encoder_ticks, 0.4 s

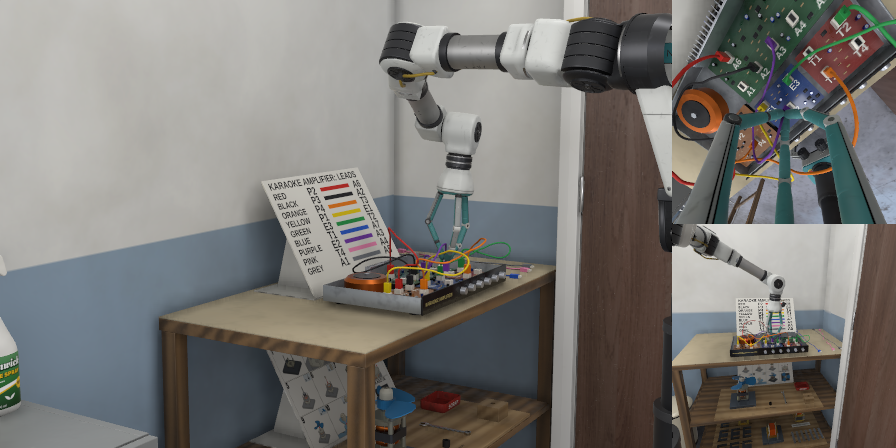R joints 112 78 97 82 -92 -65 87, -210 -708 935, 8 -8 -99, -38 92 -11, 0, tips 0 -7 201, 5 4 201, -4 4 200. Torso joints 492. Base. Camera 1593 686 1345, -71 -69 -15, -70 72 0
3325,2935,3153,2977,999,1310,3036,0,0,-7,201,5,4,201,-4,4,200,492,0,0,2048

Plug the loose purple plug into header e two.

3328,3006,3137,2911,1010,1210,3156,5,0,7,196,-9,-5,195,8,-4,195,492,0,0,2048
